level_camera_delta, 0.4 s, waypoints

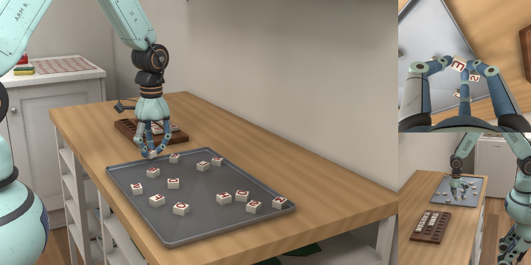R -129 443 1132, -1 100 0, 56 1 83, 21, tips 0 -34 146, 10 5 147, -9 6 147. Base. Camera 1377, 0 33 94, 100 1 0

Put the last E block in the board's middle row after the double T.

R486475558500441500485t500507498i497495498m503495498 B500500500
